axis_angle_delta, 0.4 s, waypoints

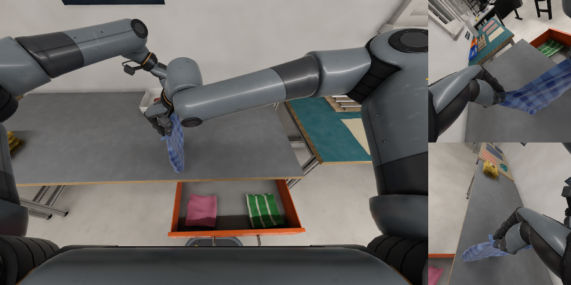R 446 165 1066, 1 1 -100, 42 91 1, 0, tips 14 37 124, 24 49 124, 6 53 125, -13 47 121. L 641 162 1065, 1 0 -100, -13 99 0, 0, tips 16 -42 124, 24 -53 125, 6 -52 126, -13 -48 121. Base. Head 0 52. Camera 125 0 1419, 62 0 -79, 0 -100 0

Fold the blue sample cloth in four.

right position: 0.0 -2.1 -1.9; rotation: -0.09 0.08 -0.99 5.7; thumb: 0.4 1.7 -0.7; index: -0.1 -0.9 -0.4; middle: 0.0 -0.6 -0.3; ring: 0.0 0.0 0.0
left position: 0.1 -2.0 -1.9; rotation: -0.04 0.01 1.00 1.4; thumb: 0.3 -1.8 -0.7; index: -0.1 1.2 -0.5; middle: 0.0 0.7 -0.3; ring: -0.1 -0.1 0.0
base: 0.0 0.0 0.0
head: 0.1 0.0
